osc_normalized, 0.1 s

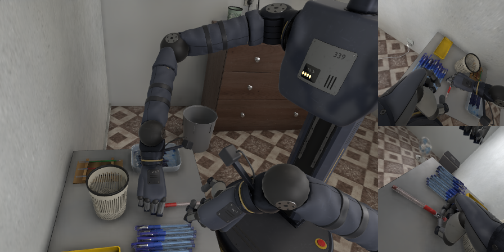R 564 -95 615, 2 -1 -100, 43 90 0, 1, tips 18 34 106, 19 56 107, 6 44 72, -10 40 63, -21 39 57. L 539 34 793, -27 -81 -52, -79 -13 60, 12, tips 17 -28 106, 17 -66 108, 6 -43 74, -10 -41 66, -22 -40 60. Camera 827 316 1263, -52 -63 -58, -81 58 10

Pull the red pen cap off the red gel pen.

[0.000, 0.000, 0.000, 0.000, 0.000, 0.000, 1.00, 0.000, 0.000, 0.000, 0.000, 0.000, 0.000, 0.000, 0.000, 0.000, 0.000, 0.000, 0.000, 0.003, 0.004, -0.007, 0.000, 0.000, 0.000, 0.000, 0.000, 0.000, 0.76, 0.000, 0.000, 0.000, 0.000, 0.000, 0.000, 0.000, 0.000, 0.000, 0.000, 0.000, 0.000, 0.000, 0.000, 0.000]
